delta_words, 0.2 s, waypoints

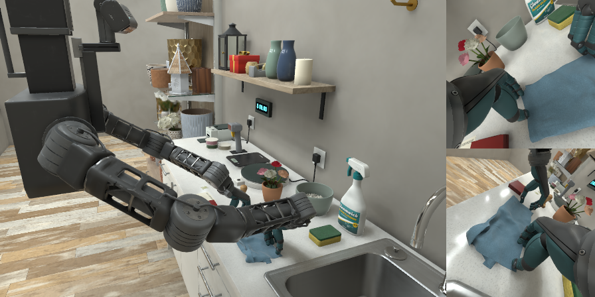R 169 646 864, 0 100 -1, -36 1 93, 37, tips 15 21 124, 21 73 125, 4 73 125, -12 73 122. L 61 643 1043, -6 100 3, -86 -3 -52, 35, tips 15 -22 124, 21 -72 126, 4 -72 126, -13 -72 122. Base. Camera 1571, 0 33 94, 100 0 0

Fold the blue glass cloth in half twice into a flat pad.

R right 1 down 5 tipaway 0 open 1t500500500i500499500m500500500r500500500 L right 1 down 4 tipaway 0t500500500i500500500m500501499r500500500 B500500500
